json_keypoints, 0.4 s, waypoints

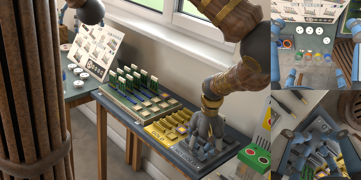R 350 -475 24, 1 0 -100, 31 95 0, 39, tips 0 -29 179, 30 0 179, 0 29 178, -31 0 178. L 597 346 297, 3 2 -100, 49 -87 0, 195, tips 0 110 179, 110 0 179, 0 -110 179, -110 0 179. Base. Camera -545 -709 791, 74 45 -50, 55 -84 5
{"right": {"points": [349.5, -474.8, 144.0, 340.9, -503.0, 24.0, 359.3, -447.2, 24.0], "thumb": [0.0, -29.1, 178.5], "index": [30.1, 0.2, 178.8], "middle": [0.1, 29.4, 178.3], "ring": [-30.8, -0.1, 178.4]}, "left": {"points": [593.5, 343.5, 417.1, 649.5, 251.5, 297.1, 544.7, 439.6, 297.2], "thumb": [0.0, 109.8, 178.8], "index": [109.8, 0.0, 178.8], "middle": [0.0, -109.8, 178.8], "ring": [-109.8, 0.1, 178.8]}, "base": [0.0, 0.0, 0.000]}

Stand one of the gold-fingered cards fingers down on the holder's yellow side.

{"right": {"points": [388.7, -424.7, 186.4, 379.2, -448.6, 66.3, 399.4, -401.0, 66.4], "thumb": [0.0, -28.3, 178.6], "index": [27.1, 0.2, 179.0], "middle": [0.1, 27.3, 179.1], "ring": [-27.6, -0.1, 178.8]}, "left": {"points": [593.2, 344.0, 417.1, 649.3, 251.8, 297.3, 544.4, 440.0, 297.1]}}
